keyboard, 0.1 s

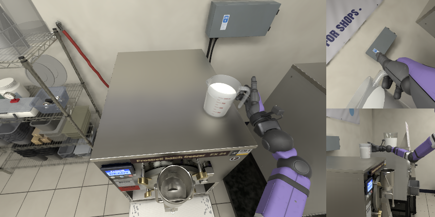R 284 374 442, -73 -6 69, 68 4 73, 0, tips 63 96 80, 21 43 85, 5 57 102, -11 40 84, -31 70 95. Base. Head -5 48. Camera 1875, 0 74 67, 100 0 0

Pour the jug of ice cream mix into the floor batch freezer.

> r1 w1 index -1 -1 -2 middle 0 -1 -2 ring 1 -1 -2 little 0 -1 0
